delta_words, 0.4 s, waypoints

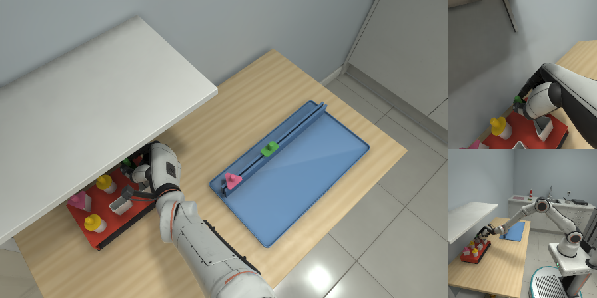R -279 727 334, -79 56 26, 30 -2 95, 4, tips 25 45 177, 25 76 178, 9 63 92, -15 59 82, -31 59 74. Base. Camera 839, -2 89 46, 100 2 0

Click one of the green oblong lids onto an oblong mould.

R right 5 up 20 near 2 tipnear 1 tipright 1 open 8t500494500i499510500m500499502r500499502l500499502
